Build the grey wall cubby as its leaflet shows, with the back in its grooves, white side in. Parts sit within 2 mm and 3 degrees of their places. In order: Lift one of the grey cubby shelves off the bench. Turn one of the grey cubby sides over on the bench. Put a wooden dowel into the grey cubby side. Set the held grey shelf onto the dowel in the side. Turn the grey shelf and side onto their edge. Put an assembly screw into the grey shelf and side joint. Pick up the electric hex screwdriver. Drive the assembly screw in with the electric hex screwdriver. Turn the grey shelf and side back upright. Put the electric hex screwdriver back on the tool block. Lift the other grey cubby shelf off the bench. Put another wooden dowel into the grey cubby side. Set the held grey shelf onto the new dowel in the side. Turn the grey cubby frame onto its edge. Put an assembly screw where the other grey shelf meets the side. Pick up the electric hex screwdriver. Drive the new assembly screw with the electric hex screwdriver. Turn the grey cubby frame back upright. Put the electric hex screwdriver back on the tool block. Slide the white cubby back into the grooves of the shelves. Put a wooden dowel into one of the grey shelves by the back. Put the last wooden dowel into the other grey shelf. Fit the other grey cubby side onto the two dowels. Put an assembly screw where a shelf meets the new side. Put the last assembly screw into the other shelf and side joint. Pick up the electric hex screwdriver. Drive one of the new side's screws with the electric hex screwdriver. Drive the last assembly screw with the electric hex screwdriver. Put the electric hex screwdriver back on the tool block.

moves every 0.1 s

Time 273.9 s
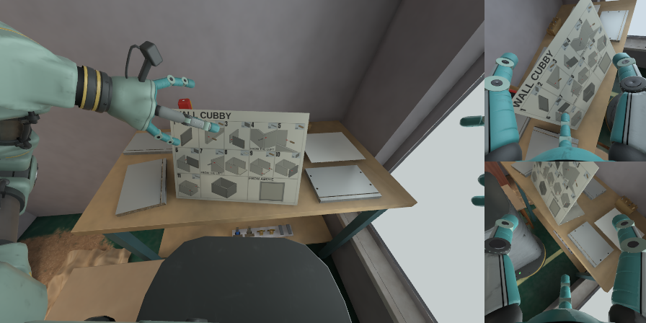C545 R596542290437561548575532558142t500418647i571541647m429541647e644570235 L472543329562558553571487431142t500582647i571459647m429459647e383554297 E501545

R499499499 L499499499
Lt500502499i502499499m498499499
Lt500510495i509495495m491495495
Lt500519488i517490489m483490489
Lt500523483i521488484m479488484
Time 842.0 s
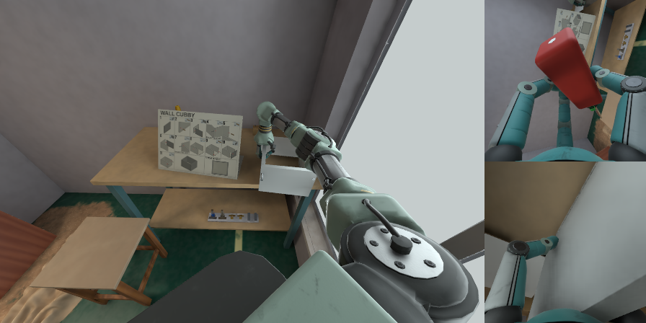C540 R528626411499600500401499516006t500481645i504506645m495506644e558568348 L393546263533529590561566456024t500547645i506496641m497497645e376575158 E466540

L503500559506483488500e486493525
L507502562506486489500e483504541
L512503565507488490500e482514556
L518503568507491492500
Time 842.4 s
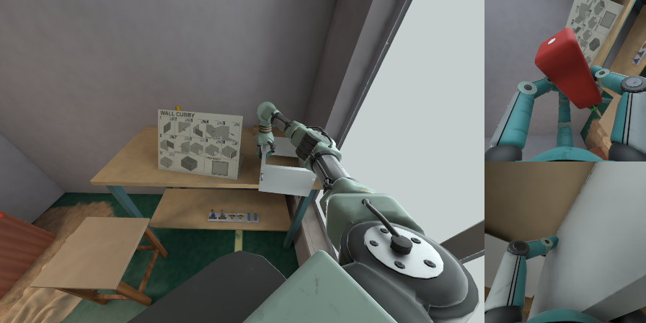C540 R528626411499600500401499516006t500481645i504506645m495506644e558568348 L393547282522520595574560470024t500547645i506496641m497496645e372575167 E466540

L526503570507493494500
L533502572508495496500
L540501572508498498500
L546499571509500499500e518542603
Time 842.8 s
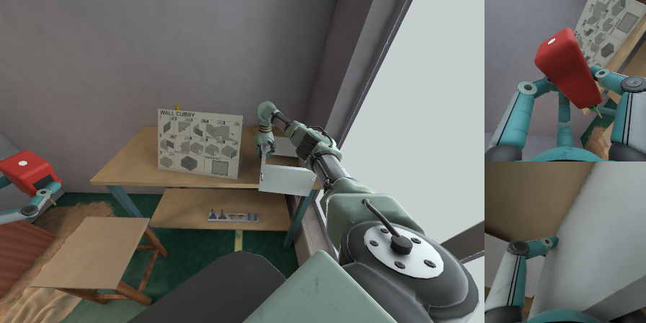C540 R528626411499600500401499516006t500481645i504506645m495506644e559568348 L400548300518513598578558478024t500547645i506496640m497496645e369584193 E466540

L553498567509502501500
L558497564509504503500
L563496558509505505500
L567495553510507507500
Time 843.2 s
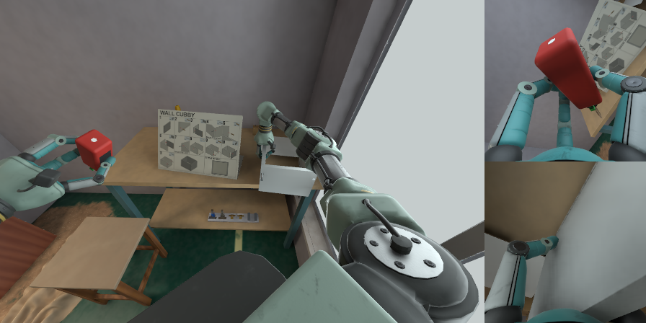C540 R528626411499600500401499516006t500481645i504506645m495506644e559568347 L416548319521504598576562481024t500547645i506495641m497496645e377595220 E466540

L571495546510509508500
L574494541511511509500
L576495534511512510500
L577496528511513511500
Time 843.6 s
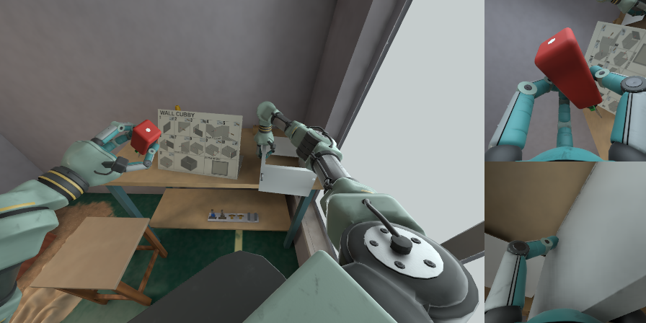C540 R527626411499600500401499516006t500481645i504506645m495506644e559568347 L437547332531496595569570481024t500547645i506495641m497496645e389600240 E466540

L577498521511514512500
L577500515511515513500
L576502509511516514500
L575505504511516514500t500447474m532528462
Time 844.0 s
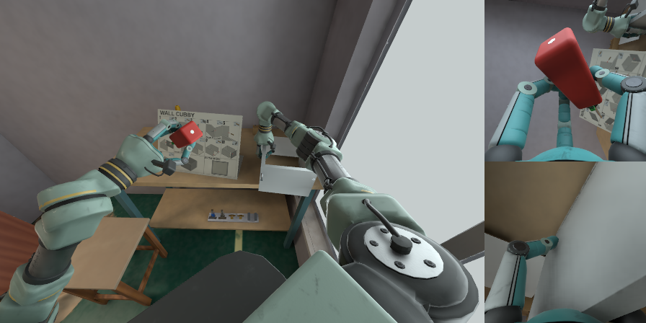C540 R527626411499600500401499516006t500481645i504506645m495506644e558568347 L463547338547490588554582480024t500547645i506496640m497496645e399602251 E466540

L573508500510517515500
L572512495510518515500
L569515491510519516500
L567519487509519516500
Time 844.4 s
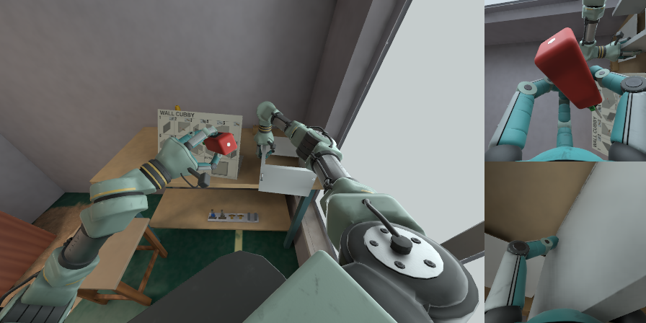C540 R527626411499600500401499516006t500481645i504506645m495506644e558568347 L485551336564490576537591481024t500547645i506496641m497496645e404600257 E466540

L563523484509519517500
L559527482508520517500
L555531480508520518500
L550535478507520518500
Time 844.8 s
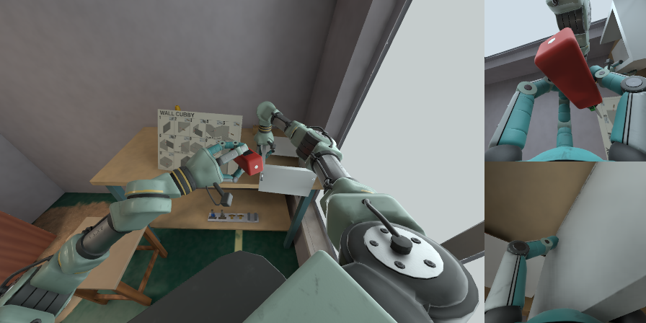C540 R527626411499600500401499516006t500481645i504506645m495506644e558568347 L504559331579497561516597485024t500547645i506496641m497496645e404594262 E466540

L545539476506520518500e492463516
L539542476505520518500e491456517
L533545476504520518500e490446518
L527547477503520518500e493433521
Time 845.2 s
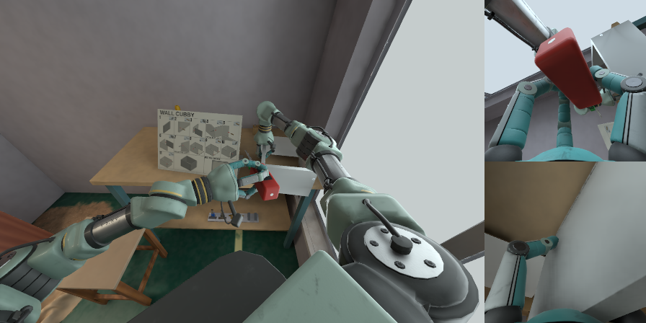C540 R527626411499600500401499516006t500481645i504506645m495506644e558568347 L516572323590509543495599489024t500547645i506496641m497496645e402583267 E466540

L520548477502520518500
L514548479502518518500
L506550482501517518500e531375530
L500554484501517519500
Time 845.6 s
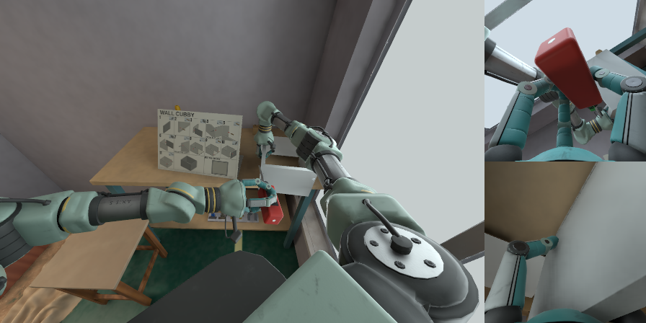C540 R527626411499600500401499516006t500481645i504506645m495506644e558568347 L522588316594525525476597494024t500547645i506496641m497496645e404556274 E466540

L493556485500518520500
L487557485499518520500
L485549487498516517500e544464513
L487539490498512514500e530484509
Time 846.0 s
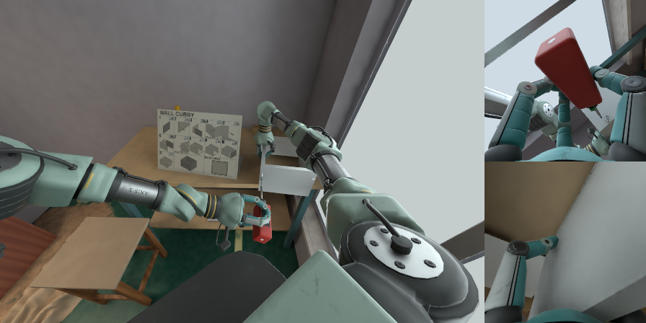C540 R527626411499600500401499516006t500481645i504506645m495506644e558568347 L519603312591541511459591500024t500547645i506496641m497496645e419532281 E466540

L491524494498508509500e518495506
hold
hold
hold
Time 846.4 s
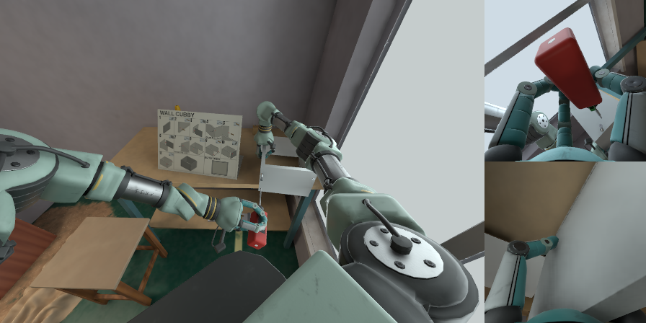C540 R527626411499600500401499516006t500481645i504506645m495506644e558568347 L517610310588548504452588501024t500547645i506496641m497496645e424531282 E466540

hold
L500499499
hold
L501498503502500500500
L501498507504500500500e496507500
L502497513506500500500
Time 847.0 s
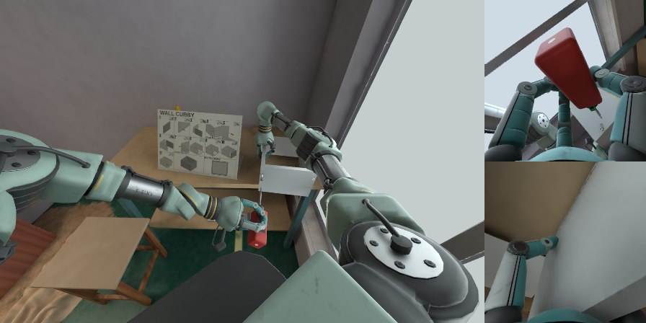C540 R527626411499600500401499516006t500481645i504506645m495506644e558568347 L517610311588548504452588502024t500547645i506496641m497496645e424532282 E466540

L502497516506500499500
L502497516m533527462
L502498514
L501499509
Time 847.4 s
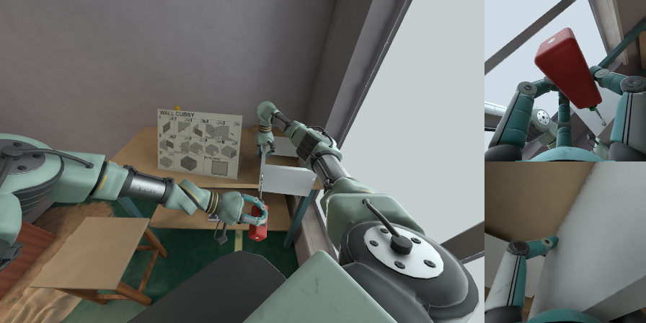C540 R527626411499600500401499516006t500481645i504506645m495506644e558568347 L518609316588547506453588507024t500547645i507495641m497496645e424534283 E466540

hold
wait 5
L499499500
hold
hold
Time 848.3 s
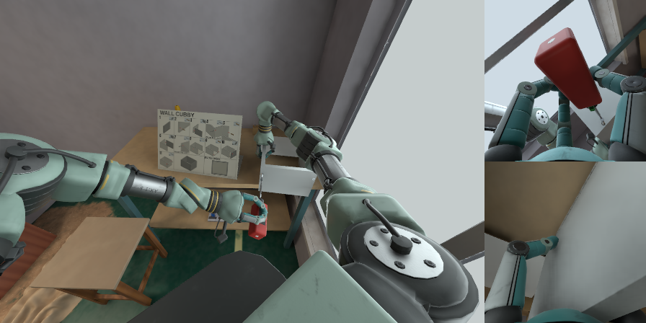C540 R527626411499600500401499516006t500481645i504506645m495506644e558568347 L517610317588547507453588507024t500547645i507495641m497496645e424534283 E466540

L500499501e497505500
L500499502
L500499503500499500500
L500499504
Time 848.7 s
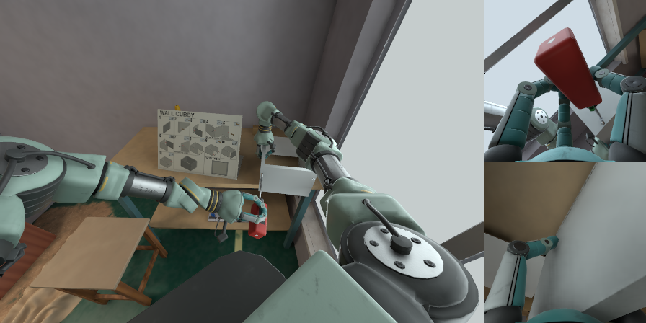C540 R527626411499600500401499516006t500481645i504506645m495506644e558568347 L517610317588547507453588507024t500547645i507495641m497496645e424535283 E466540

L500499505e501503501
L501498505e502502501
L501497504
L501497504
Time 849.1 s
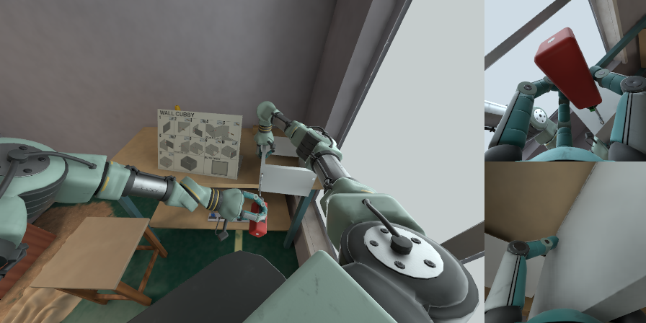C540 R527626411499600500401499516006t500481645i504506645m495506644e558568347 L518610319588547507453588506024t500547645i507495641m498496645e424535283 E466540

L500496504
L500496504
L500496504
Le500500500
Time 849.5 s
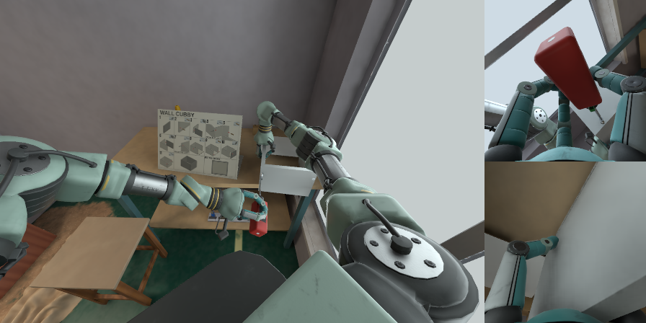C540 R527626411499600500401499516006t500481645i504506645m495506644e558568348 L518609319588547507453588506024t500547645i507495641m498496645e424535283 E466540

L500498504e498503500
L500498505e497505500
Le498504500
hold
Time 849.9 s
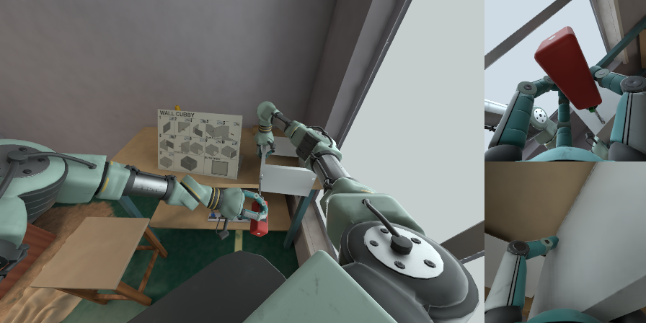C540 R527626411499600500401499516006t500481645i504506645m495506644e558568348 L518609319588546507453588506024t500547645i507495641m498496645e423536283 E466540

L499499505
hold
hold
L500498502
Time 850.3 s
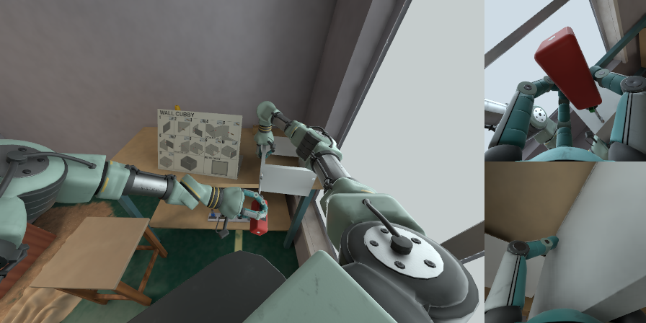C540 R527626411499600500401499516006t500481645i504506645m495506644e558568347 L518609320588547507453588506024t500547645i507495641m498496645e423536283 E466540

L500498503
hold
hold
hold
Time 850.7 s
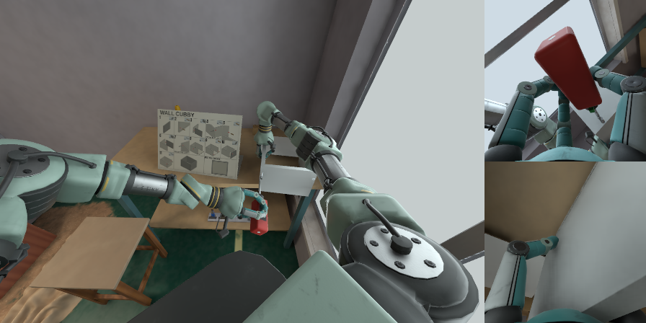C540 R527626411499600500401499516006t500481645i504506645m495506644e558568348 L518609320588547507453588506024t500547645i507495641m498496645e424536283 E466540

L499499504
hold
L500499501
hold
hold
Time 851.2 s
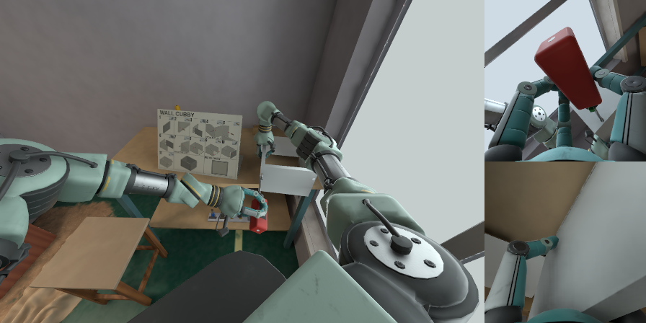C540 R527626411499600500401499516006t500481645i504506645m495506644e558568347 L518609321588547507453588506024t500547645i507495641m498496645e424536283 E466540

L500499500
L500499501
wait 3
L500499501
hold
